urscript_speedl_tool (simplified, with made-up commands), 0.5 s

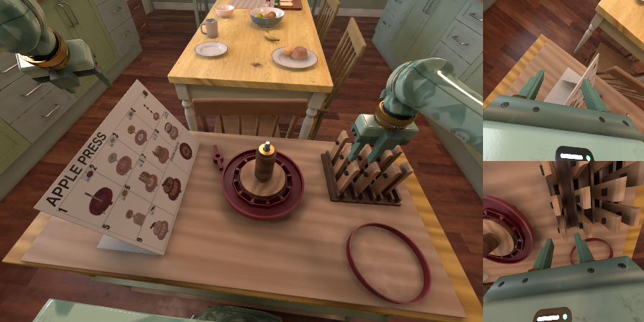R 314 405 333, -1 100 0, 100 1 -7, 40. L -366 264 442, -18 82 54, 95 -1 32, 72. Base. Head 7 52. Camera 598, 0 78 62, 100 0 0

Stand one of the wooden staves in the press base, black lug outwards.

right: speedl(in_tool([-0.002, 0.000, 0.050, -0.02, 0.00, 0.00]), a=5)
right: rq_move(163)
left: speedl(in_tool([0.000, 0.000, 0.000, 0.00, 0.00, 0.00]), a=5)
left: rq_move(88)
set_base([0.000, 0.000, 0.000])
set_head([0.00, 0.00])
